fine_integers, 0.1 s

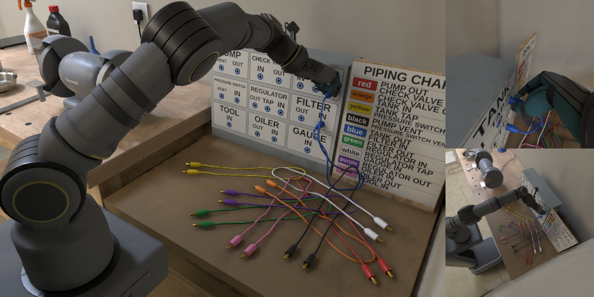R 660 -172 238, 61 -4 -79, -8 -100 0, 2, tips 12 32 103, 13 54 106, 5 38 53. Base. Camera -119 -434 550, 69 51 -51, 59 -81 -1
65951,-17154,23841,29498,-1132,10086,155,1153,3152,10295,1259,5371,10584,543,3763,5278,0,0,0

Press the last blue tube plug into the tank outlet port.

64861,-17268,23647,29730,-103,10157,328,1156,2950,10294,1267,5444,10519,539,3772,5281,-4,9,-1
